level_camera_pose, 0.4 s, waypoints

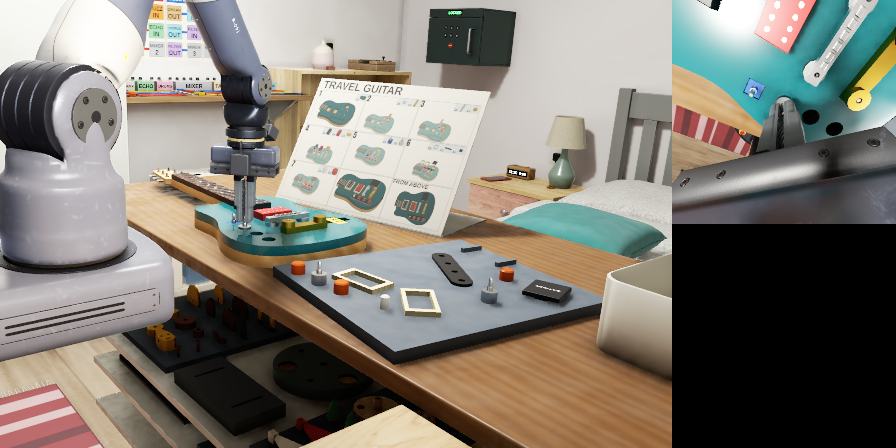R -147 292 1112, 0 100 -1, 99 0 -11, 4. Base. Camera 354, 1 26 97, 100 -4 0
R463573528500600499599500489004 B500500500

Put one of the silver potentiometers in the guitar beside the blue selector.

R463574528500600499599500489000
